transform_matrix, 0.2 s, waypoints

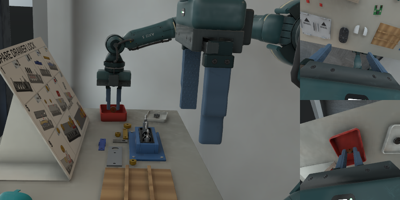R 553 -441 39, 0 1 -100, -100 -1 0, 20. L 438 342 253, 0 0 -100, 0 -100 0, 110. Base. Camera 521 709 360, -8 -97 -25, -100 7 5
right matrix: 0.008 -1.000 0.001 0.553 -1.000 -0.008 0.006 -0.441 -0.006 -0.001 -1.000 0.039; gripper: 0.020
left matrix: 1.000 0.000 0.000 0.438 0.000 -1.000 0.000 0.342 0.000 0.000 -1.000 0.253; gripper: 0.110
base: 0.000 0.000 0.000

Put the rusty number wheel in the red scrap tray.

right matrix: 0.019 -1.000 -0.007 0.553 -1.000 -0.019 0.002 -0.441 -0.002 0.007 -1.000 0.029; gripper: 0.018
base: -0.001 0.000 0.000
